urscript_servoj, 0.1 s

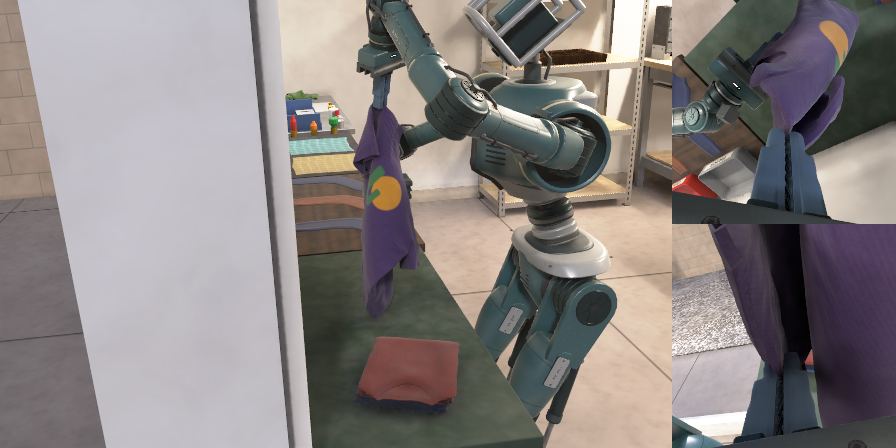R joints 53 48 -70 122 118 -33 -55, 340 25 1043, -9 96 -27, 100 9 -1, 2. L joints 113 27 -64 93 116 -107 -152, 382 57 1299, 6 -26 -96, 78 61 -12, 2. Torso joints 434. Base. Camera 654 1480 1555, -11 -93 -34, -99 13 -5
servoj([0.9315, 0.8388, -1.2301, 2.1232, 2.0580, -0.5846, -0.9526]) # right
rq_move(249) # right
servoj([1.9730, 0.4630, -1.1146, 1.6276, 2.0324, -1.8748, -2.6487]) # left
rq_move(250) # left
set_torso([0.434])
set_base([0.000, 0.000, 0.0000])

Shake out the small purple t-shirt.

rq_move(255) # right
servoj([1.9731, 0.4631, -1.1142, 1.6274, 2.0324, -1.8751, -2.6502]) # left
rq_move(254) # left
